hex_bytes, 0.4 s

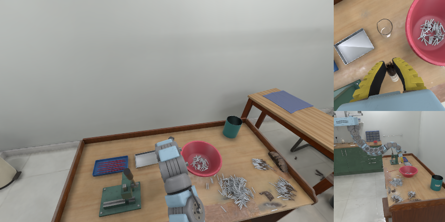R 9 725 454, 6 95 30, 100 -6 -1, 18. Base. Camera 1630, 0 62 78, 100 0 0

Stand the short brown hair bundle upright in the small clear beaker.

A0B81B7EA7BCB9A89CDA8800800800
